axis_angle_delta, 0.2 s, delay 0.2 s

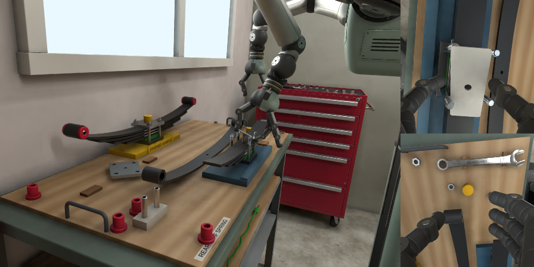R 457 -304 191, -1 -1 -100, -100 0 1, 54, tips 0 -37 145, 23 35 147, 0 35 146, -23 35 146. L 368 86 114, 31 36 -88, 94 3 34, 53, tips 0 36 145, 23 -102 129, 0 -34 146, -23 -102 129. Base. Camera 150 967 343, 39 -89 -26, -91 -41 5

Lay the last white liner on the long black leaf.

right position: 0.0 0.0 0.0; gripper: 5.5; thumb: 0.0 0.0 0.0; index: 0.0 0.1 0.0; middle: 0.0 0.1 0.0; ring: 0.0 0.1 0.0
left position: 0.0 0.0 0.0; rotation: 0.30 -0.57 -0.76 0.2; gripper: 4.9; thumb: 0.0 -0.2 0.0; index: 0.0 0.0 -0.1; middle: 0.0 0.2 0.0; ring: 0.0 0.0 -0.1
base: 0.0 0.0 0.0
